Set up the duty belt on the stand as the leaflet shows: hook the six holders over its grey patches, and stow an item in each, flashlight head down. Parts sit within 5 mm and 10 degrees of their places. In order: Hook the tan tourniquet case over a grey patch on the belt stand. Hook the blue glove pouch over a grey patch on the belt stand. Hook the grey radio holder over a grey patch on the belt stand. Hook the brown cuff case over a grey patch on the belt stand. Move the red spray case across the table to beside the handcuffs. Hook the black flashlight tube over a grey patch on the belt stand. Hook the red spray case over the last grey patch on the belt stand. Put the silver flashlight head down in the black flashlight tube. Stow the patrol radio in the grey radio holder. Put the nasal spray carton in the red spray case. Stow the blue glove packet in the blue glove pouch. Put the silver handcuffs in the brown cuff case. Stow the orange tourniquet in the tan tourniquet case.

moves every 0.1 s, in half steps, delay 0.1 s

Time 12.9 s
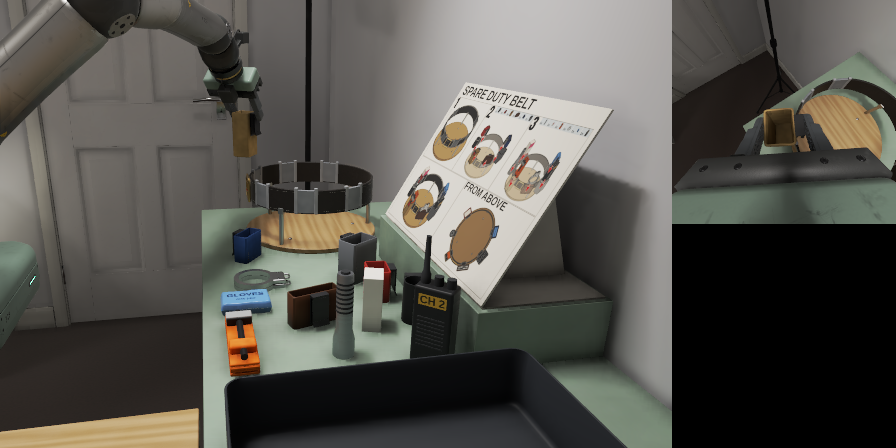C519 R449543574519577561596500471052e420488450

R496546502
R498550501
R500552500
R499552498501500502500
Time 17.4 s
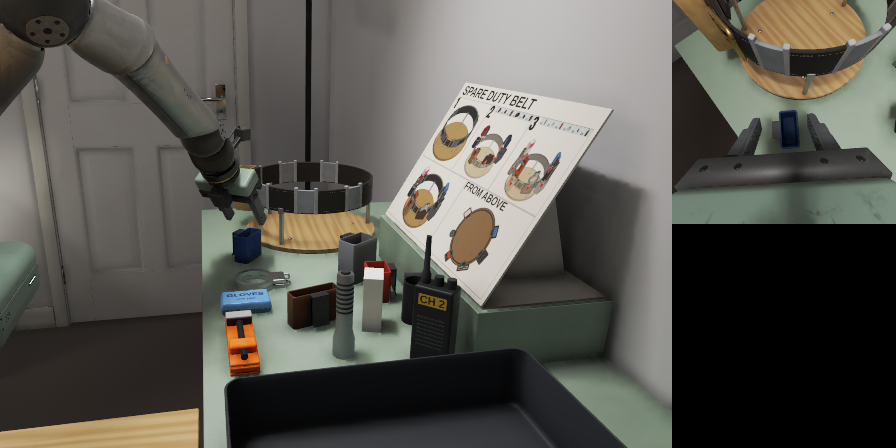C519 R456589518522582553592500462064e418489418

R500536500
R500522500
hold
R500502500497500499460
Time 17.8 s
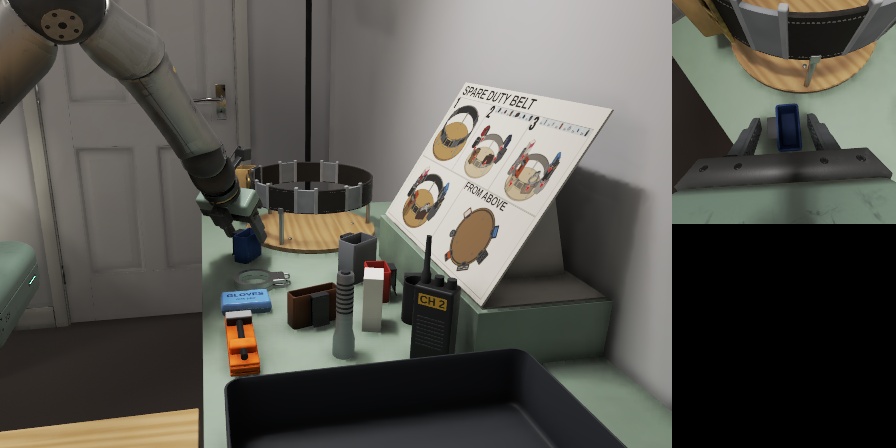C519 R456596518522582553592500461064e419489422

R501502497498500501460
R500502500500500500460
R500502500500500500490
R500502500500500500490
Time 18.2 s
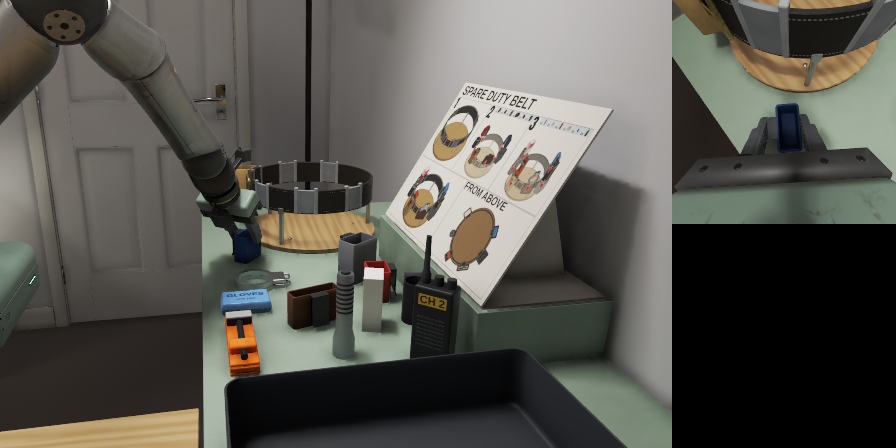C519 R456596518522582553592500461042e419489423

R502502499500500500490
hold
hold
hold
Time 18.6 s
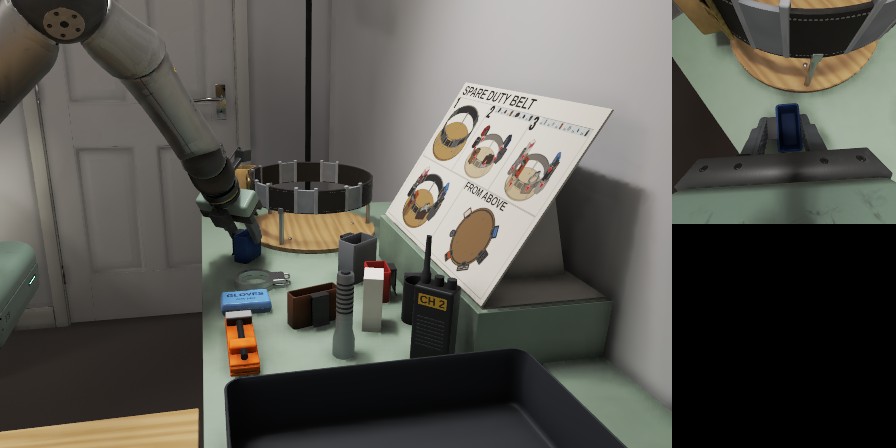C519 R456596518522582553592500461042e419489423

R500482500
R500458500
R503430501500502500500
R505412502500506500500
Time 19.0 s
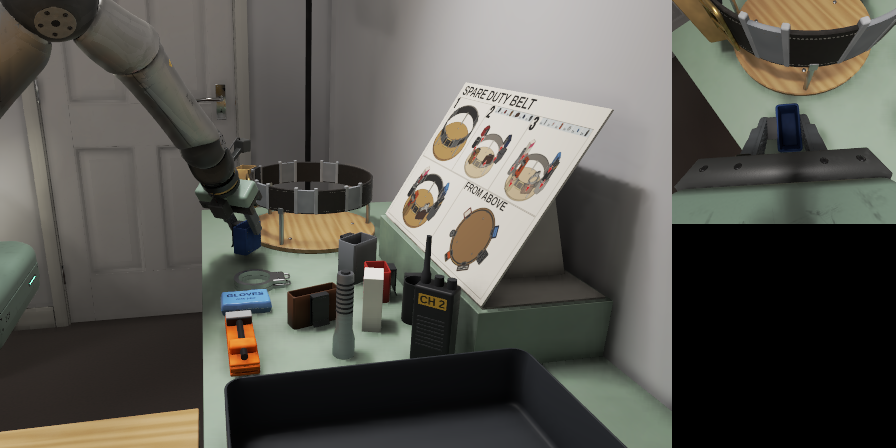C519 R456587518523582552592500461042e416488417

R510396502500512500500
R515386503500516500500
R533390508500518500500
R552402514500518500500
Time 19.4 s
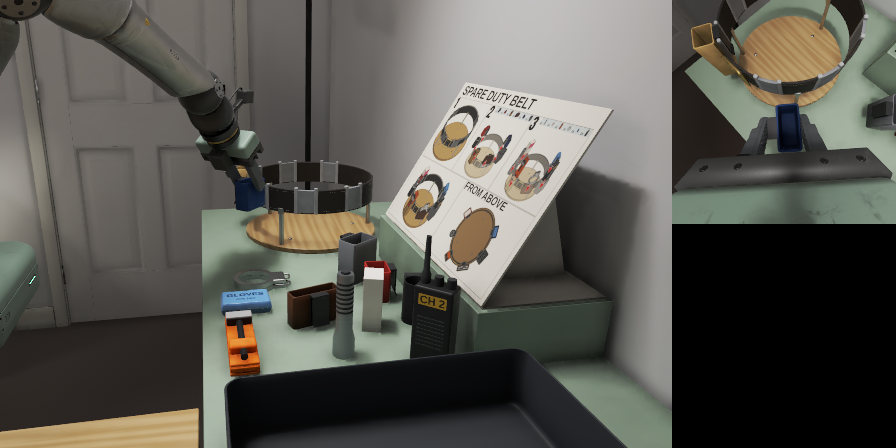C519 R460563519529582549587500450042e408482413

R577426523502518499500
R598450528502520499500
R612470530500520500500
R615482531500520500500e555538559
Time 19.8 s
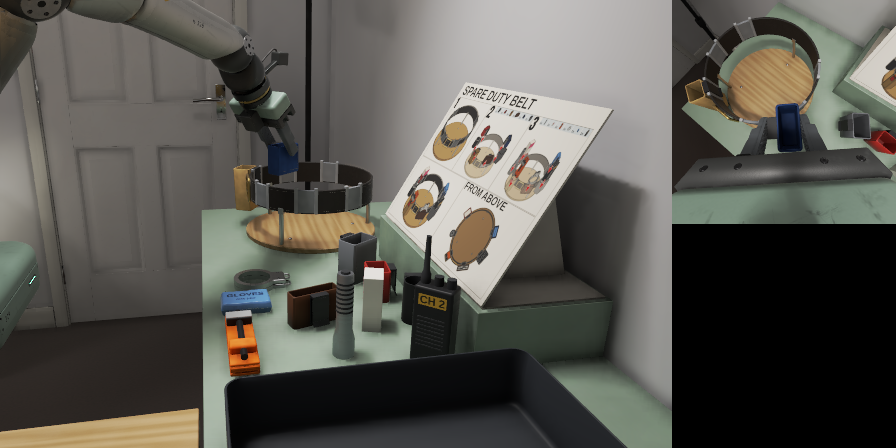C519 R481550524535582545579500438042e415485422

R618494532499520498500e555544564
R614502529501520497500
R600510527501514497500
R581516521499508498500
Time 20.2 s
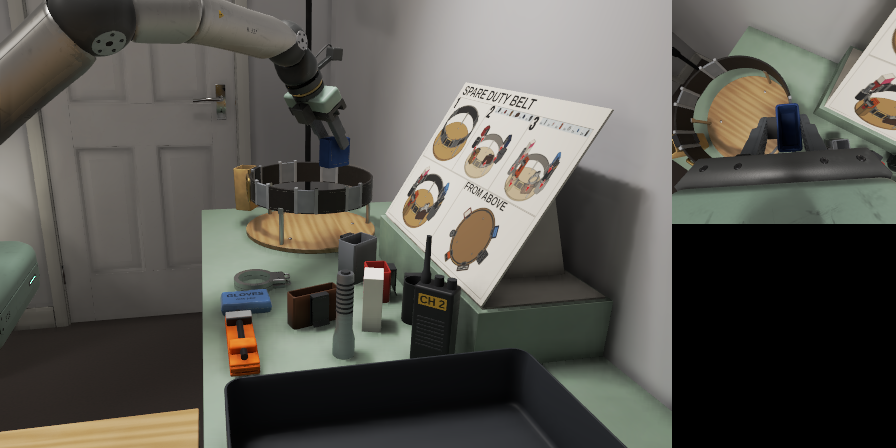C519 R505550531540582540570501429042e426495436

R555522515499506498500
R531522509
R513514503
R504506503
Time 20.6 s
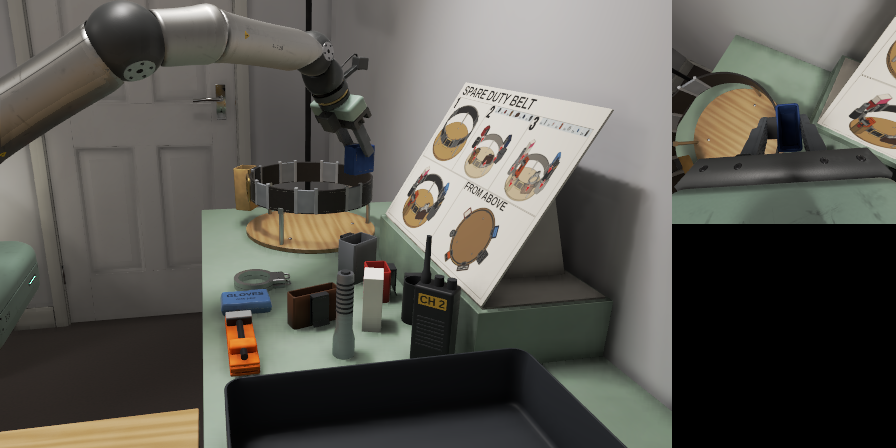C519 R513554533542582539568500427042e430501441

hold
R500500500
R502502499
R504518500
R507536501
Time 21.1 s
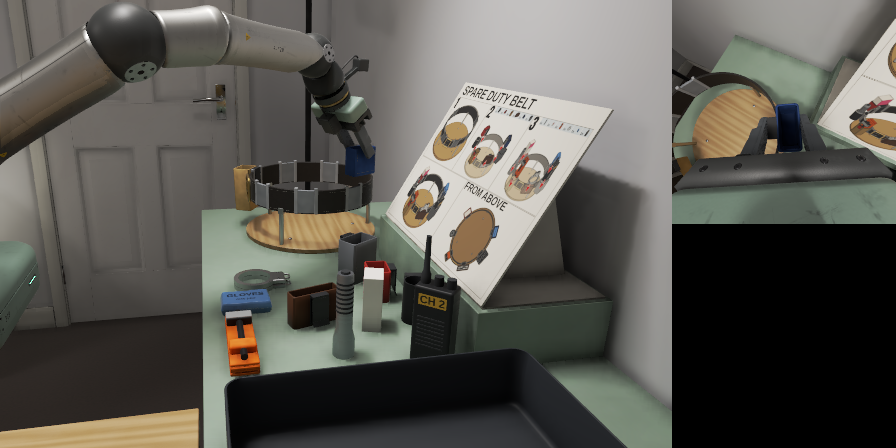C519 R513555533542582539568500427042e431502442

R507542501
R504538498
R500530500
R500530500
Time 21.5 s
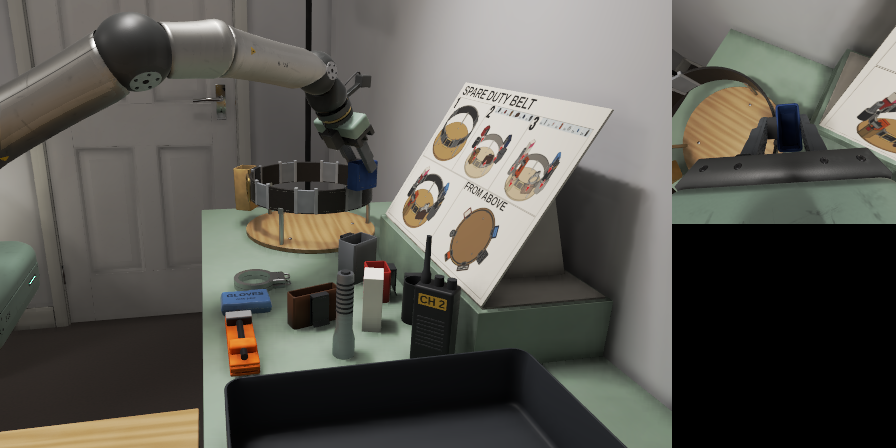C519 R514563533542582539568500427042e432504442

R498540501
R498548501e510520497
R498540501
R500530500
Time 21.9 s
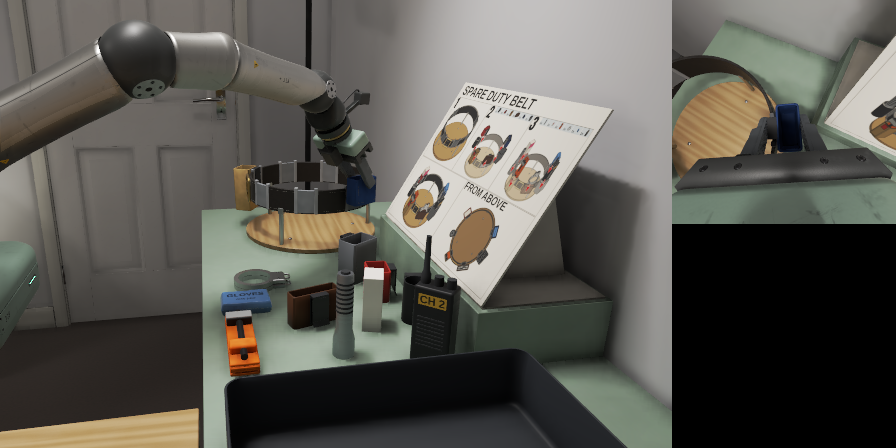C519 R514572534542582539568500427042e434508442

R500516500
hold
hold
R500502500500500500515
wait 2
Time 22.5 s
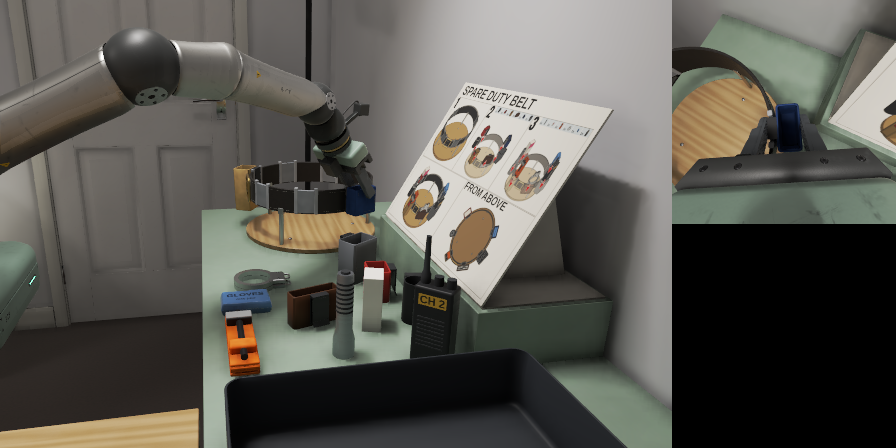C519 R514575534542582539568500427042e434509442

hold
hold
hold
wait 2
R499490498
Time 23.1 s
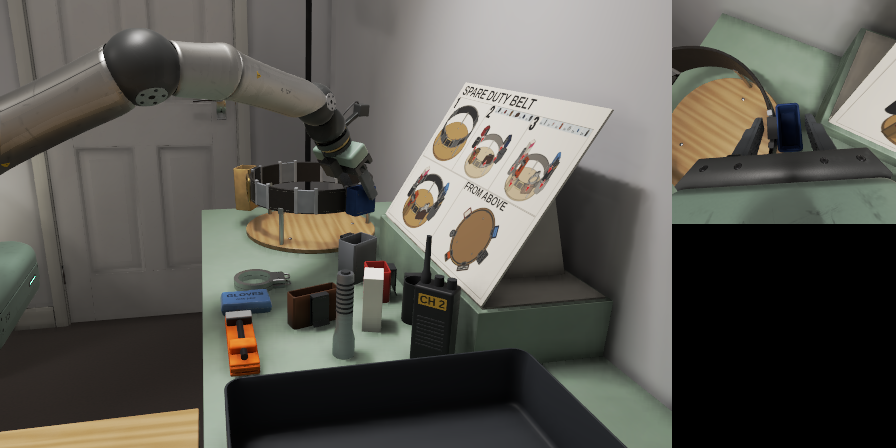C519 R514575534542582539568500427057e434509442

R496472497
R496456493
R494446485502500499500
R492452471503498496500
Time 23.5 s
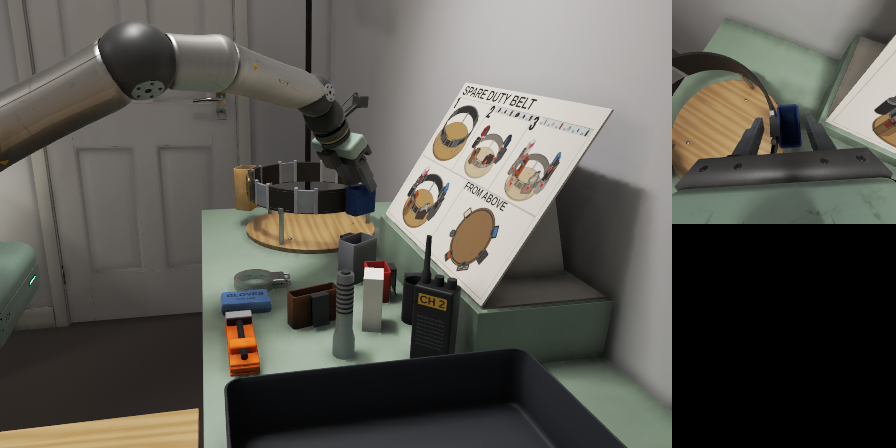C519 R513568533542582539568500427057e432504439

R488472450504498495500
R488494429506498495520
R486512412507496492500
R485524404507496492500e473494404
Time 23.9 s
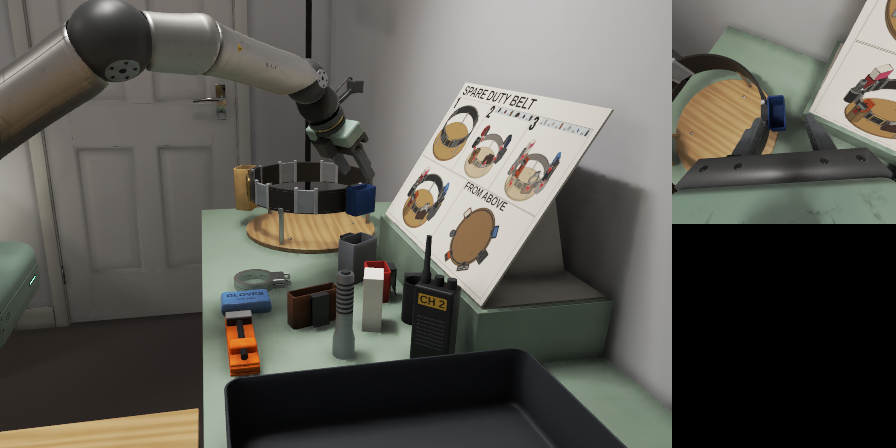C519 R511564520545578543569500428077e426498424

R486528404510496493500e474504405
R490530415510496493500
R491532430506496495500
R495532451504498495500
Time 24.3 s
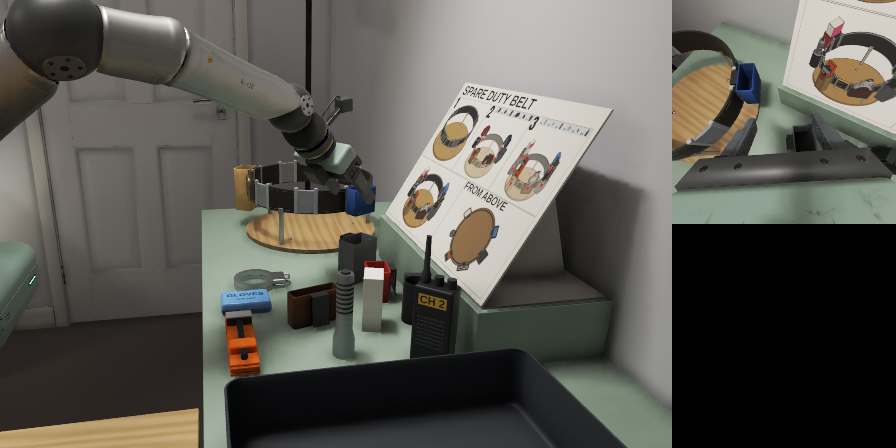C519 R508570500548573549571500430077e421499406

R501528470
R502518486
R502508495500498500500
hold
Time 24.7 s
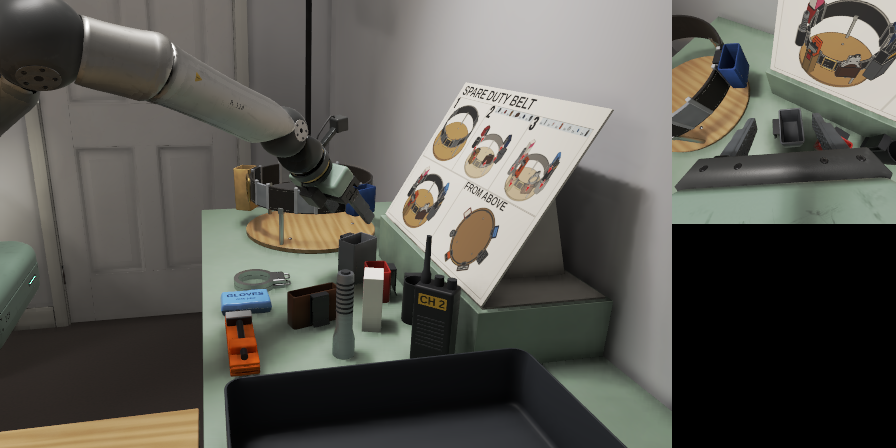C519 R508575494549571551572500430077e420501403

hold
R503518501
R507536501
R513546507
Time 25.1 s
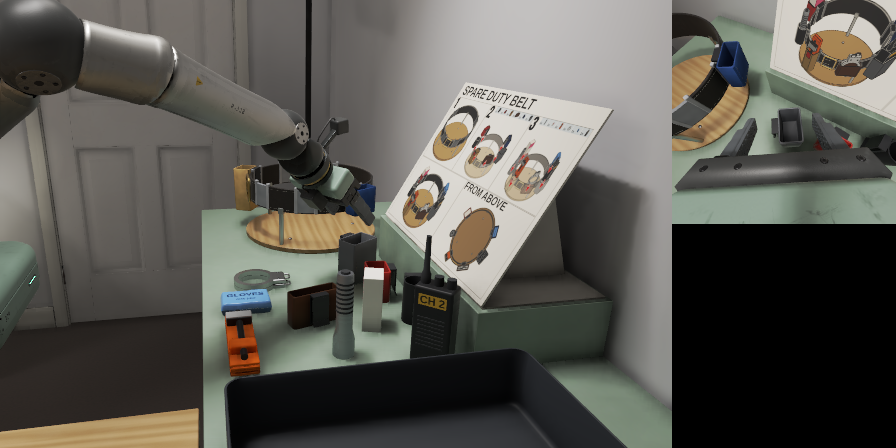C519 R508578494549571551572500431077e422503404

R513548511
R511542512
R508528507
R505514504
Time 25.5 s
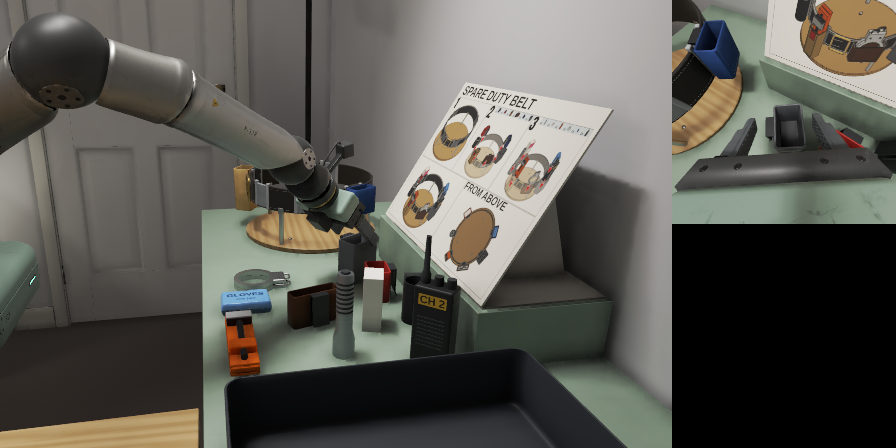C519 R511587496549571551572500431077e426506408

R501506502500500500460
R500502500500500500460
R500500500500500500460
R500500500500500500490
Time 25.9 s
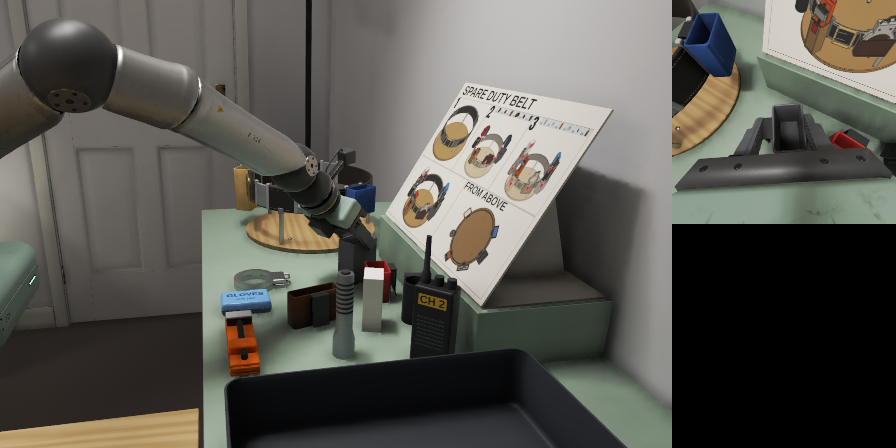C519 R511589496549571551572500431054e426507408

R500500500500500500490
R500500500500500500490
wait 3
R500482500
R499464503500502500500
R491448509500508500500
R481440521500516500500
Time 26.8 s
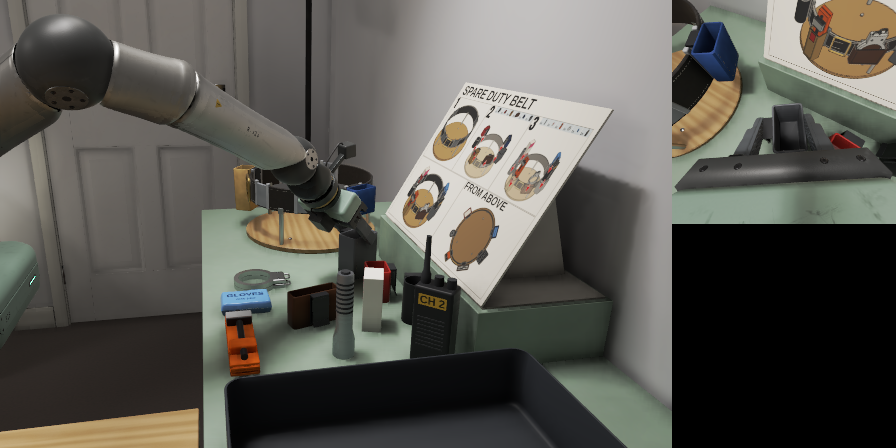C519 R511583497549571550571500430054e424502409

R473438530500528500500
R468440534498538501500e433382627
R466438535498542501500e428404622
R467438533500544500500e434430599
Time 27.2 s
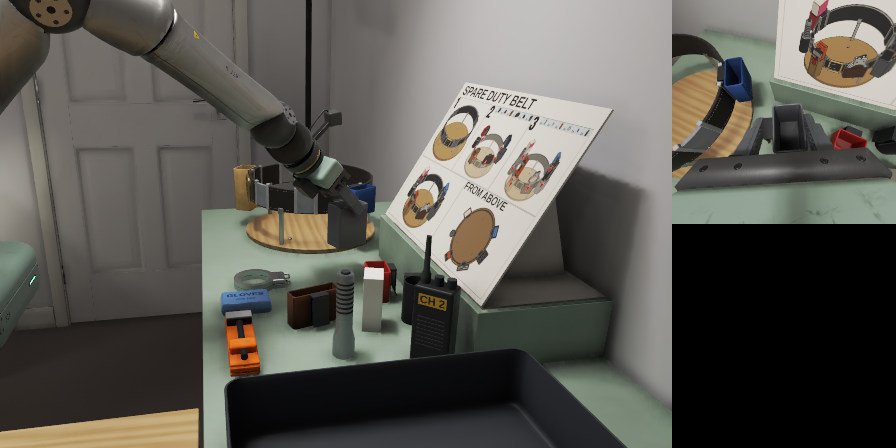C519 R505570503559571537553500415054e410478433

R466438534500544500500e445454573
R464442534500544500500e457470556
R464446534500544500500e468480548
R464448534498542501500
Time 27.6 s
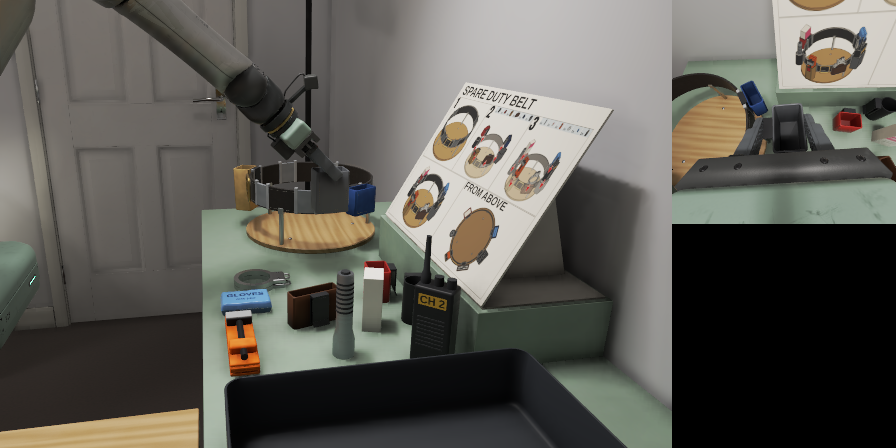C519 R497556511569571516522501402054e400470447

R467456533498534501500
R468468530500524500500
R476482524500514500500
R482492518500508500500
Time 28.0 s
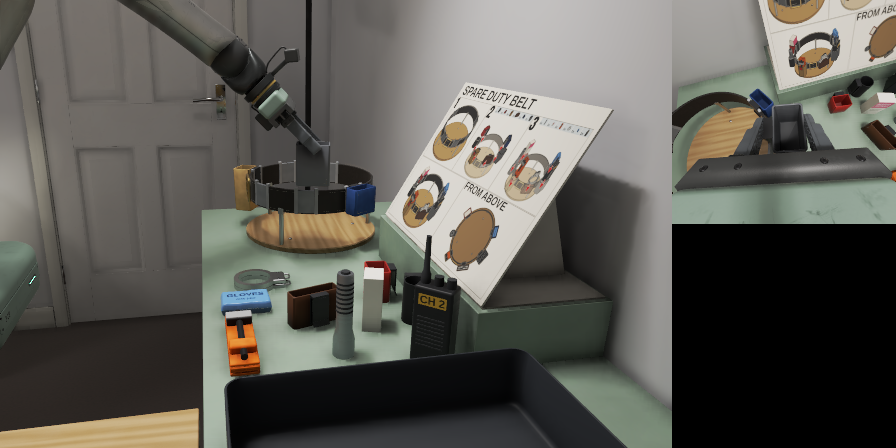C519 R490547518571571500499500400054e397469454

R491500509
hold
R500500500
hold
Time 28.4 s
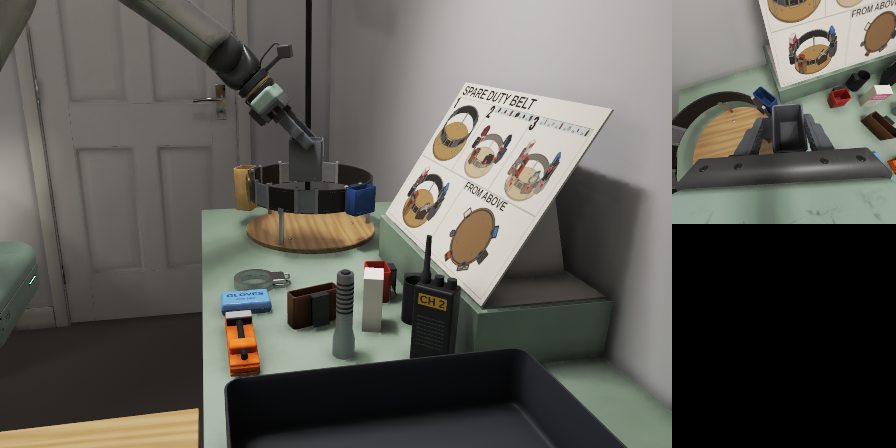C519 R488547520570571498497500400054e397469455

R499502503
R496518502
R496538502
R498548501
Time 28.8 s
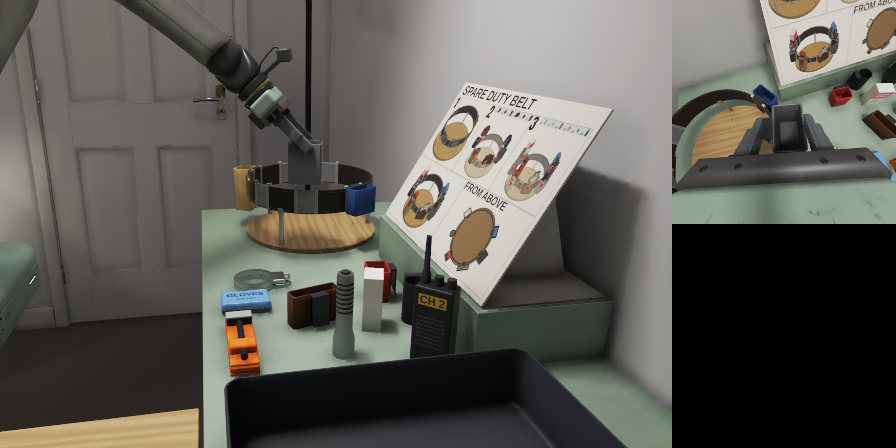C519 R487551520571571498497500400054e398470456

R498552501
R498546501
R500536500
R499532498
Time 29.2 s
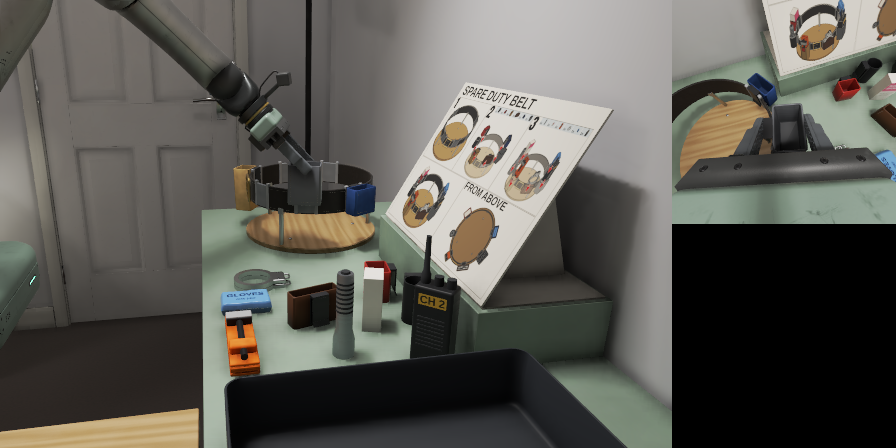C519 R487561520570571498497500400054e401473458

R500530500
R499538503
R500548500e526522507
R501542502
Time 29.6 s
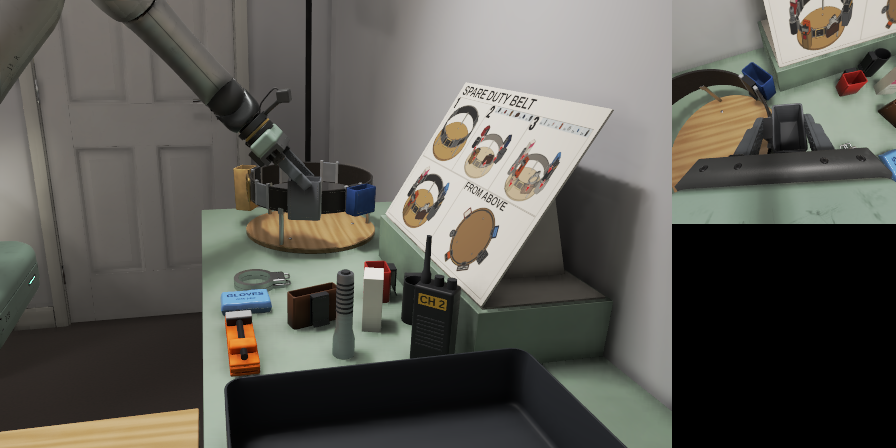C519 R487570520570571498497500400054e405476460

R500530500
R500514500
hold
hold
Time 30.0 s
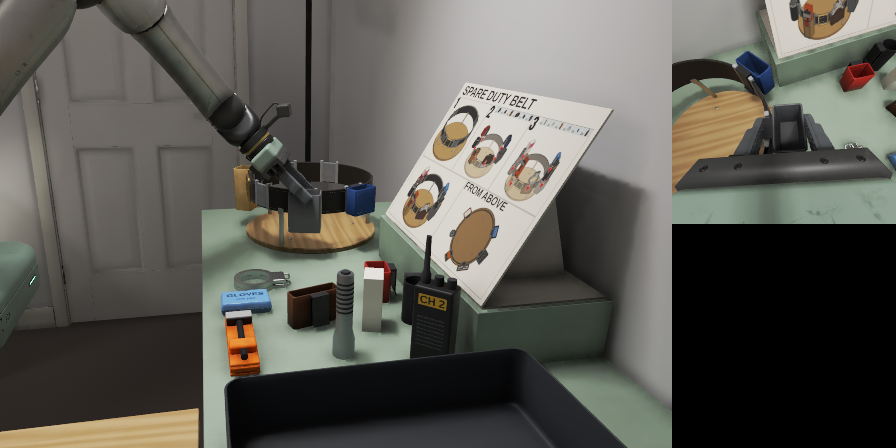C519 R487574520571571498497500400054e407478460

R500502500498500501515
hold
hold
hold
R498490501
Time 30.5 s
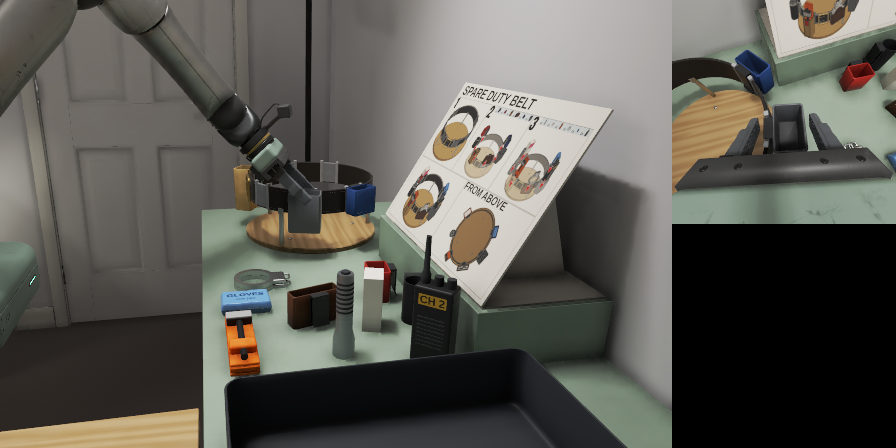C519 R487574520570571498497500400069e407478461

R496472500
R495456494500502500500
R494448483500506500500
R496460466501512502500
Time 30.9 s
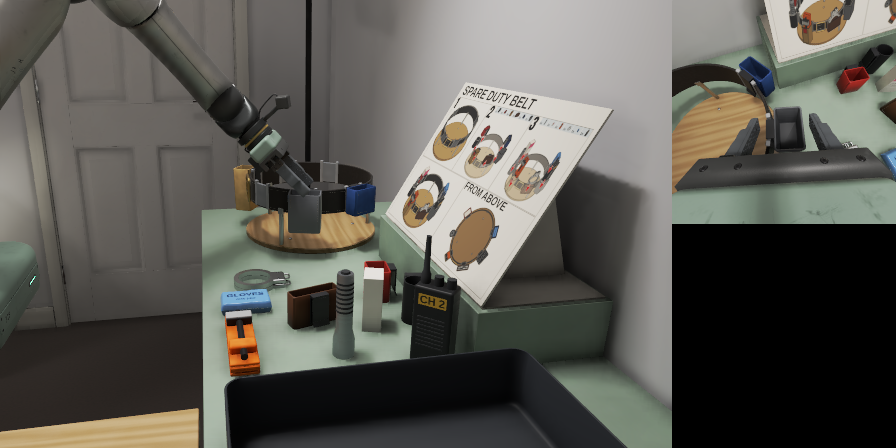C519 R486567519570571497496500400069e403474458

R499482446502518504500
R504502428500526504536
R506514416501534506500
R506522411501540506500
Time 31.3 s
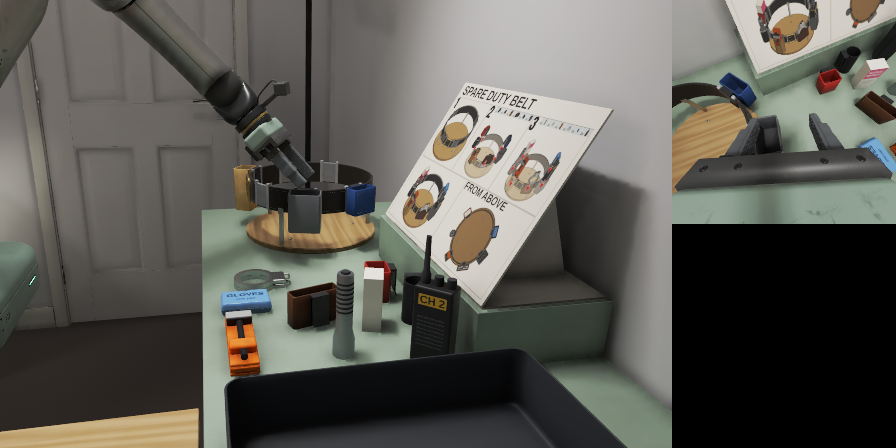C519 R486564506567573486479500402095e400472455

R506526411501542506500
R505528414504542507500e521512485
R505530414504542507500e524514481
R505530414503542505500
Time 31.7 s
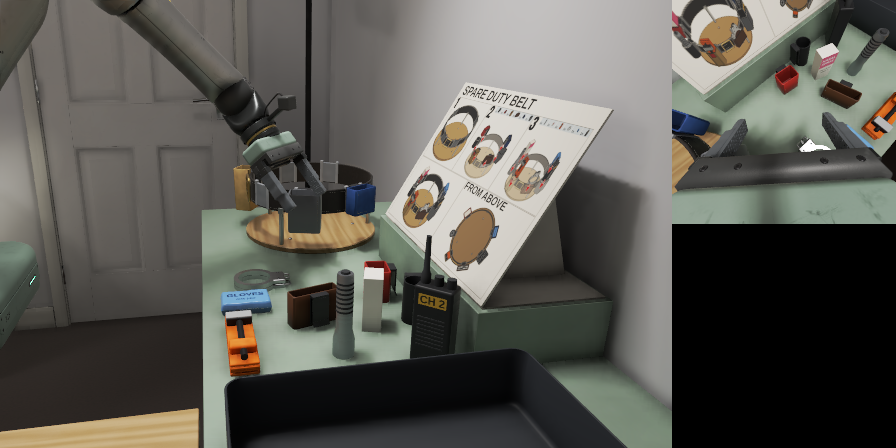C519 R488570486555577468449501414105e404474452

R504530417503542505500
R506532416505542506500
R506534420505540504500
R504534428504534503500
